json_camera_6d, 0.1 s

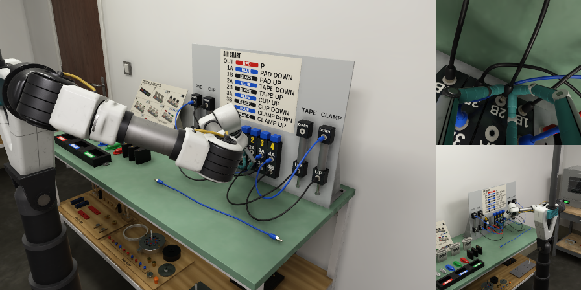R 114 87 1317, 27 63 72, -73 -35 58, 8, tips 0 -13 199, 8 7 197, 0 8 197. Base. Camera 668, 1 -92 -38
{"arm": {"position": [0.114, 0.087, 1.317], "rotation": [-0.622, 0.691, -0.367, -0.733, -0.350, 0.583], "gripper": 0.008, "thumb": [0.000, -0.013, 0.199], "index": [0.008, 0.007, 0.197], "middle": [0.000, 0.008, 0.197]}, "base": [0.000, 0.000, 0.000]}

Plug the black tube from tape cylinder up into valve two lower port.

{"arm": {"position": [0.120, 0.080, 1.322], "rotation": [-0.607, 0.696, -0.383, -0.749, -0.339, 0.570], "gripper": 0.022, "thumb": [0.000, 0.011, 0.190], "index": [-0.016, -0.009, 0.185], "middle": [0.020, -0.011, 0.184]}, "base": [0.000, 0.000, 0.000]}
